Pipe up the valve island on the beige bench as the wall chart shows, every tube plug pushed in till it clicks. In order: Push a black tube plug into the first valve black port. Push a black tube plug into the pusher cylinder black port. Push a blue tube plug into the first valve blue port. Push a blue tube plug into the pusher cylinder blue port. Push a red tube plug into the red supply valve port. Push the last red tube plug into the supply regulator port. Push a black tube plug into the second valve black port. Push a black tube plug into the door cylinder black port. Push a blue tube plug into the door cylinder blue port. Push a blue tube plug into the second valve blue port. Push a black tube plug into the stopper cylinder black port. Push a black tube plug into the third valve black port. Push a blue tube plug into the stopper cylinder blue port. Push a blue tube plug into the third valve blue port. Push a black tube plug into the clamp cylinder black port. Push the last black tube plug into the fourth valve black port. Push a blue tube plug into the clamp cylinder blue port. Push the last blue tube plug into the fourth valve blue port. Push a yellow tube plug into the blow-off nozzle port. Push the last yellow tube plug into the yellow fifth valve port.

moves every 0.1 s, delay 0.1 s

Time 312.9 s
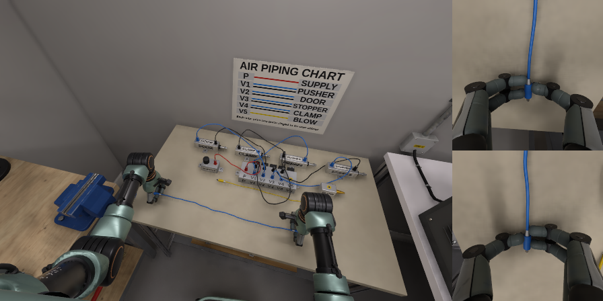C549 R566694314500600500517500599005t500488628i512509629m488510629e558634234 L426694353500600501481501402005t500512628i512491629m488490629e427624274

R496473500501500504500 L502487498i500513493
R493456505502502509500 L504478498500500498500m500514493
R492444509503504514500t500514491m500486493 L505472497499499495500t500485490
R495438515503507517500i500487493 L506470498498499493500m500514492
R498442521504510518500 L506471498498499491500
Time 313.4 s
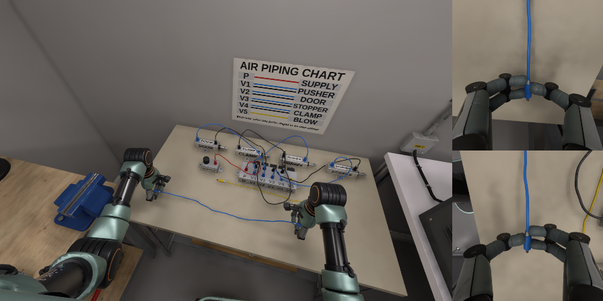C549 R562673317484599504521499598004t500489627i512509629m488510630e567633238 L428684352505600499482500402003t500511628i512492630m488490630e424624273

R500450528506513520500 L506471499498498489500
R500458533507516523500 L504470500498496489500
R500469536510518524500 L503469500498496489500
R499482537512518524500t500515490i500487492 L503470499498496488500
R498493537514518524500 L503470499499495488500
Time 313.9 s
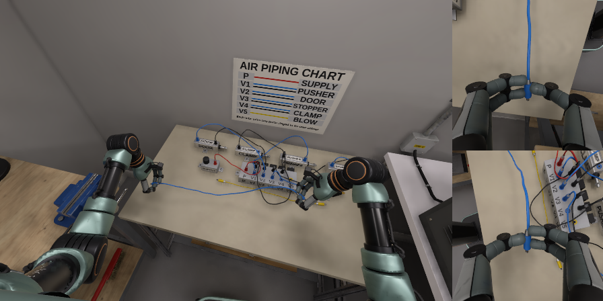C549 R561651334452584526547499588004t500489628i512508630m488510630e587627243 L431668352525597497487500401003t500511628i512491630m488490630e415620275

R498499537516519523500 L503470501499494488500
R499503538517519521500 L504471502499494488500
R499507538518519519500 L505473504499494489500
R498513537520519518500 L509478509500492491500
R498521536521519517500 L512483514500491493500
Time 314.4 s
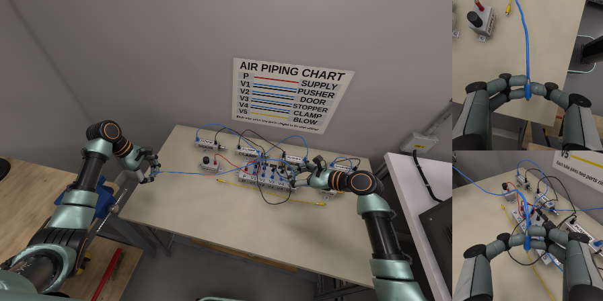C549 R559651356440547565574500568003t500489628i512508630m488510630e584629239 L434653354545590500499500400003t500511628i512491630m488490630e408616277

R499533528517516512500 L512491518500492494500
R500542519511511507500 L508498520500494496500
R500541510507507504500 L504501517501495497500
R500529503 L502501511501497498500
R500515498 L501500504
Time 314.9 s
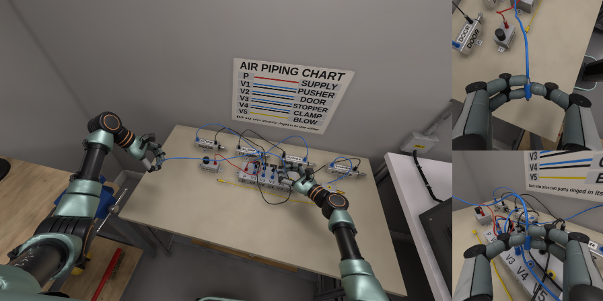C549 R558668368450521584586501551003t500489628i512508630m488510630e574630245 L438650364552585506511500401003t500511628i512491630m488490630e411614282

hold
R500500498
hold
hold
hold
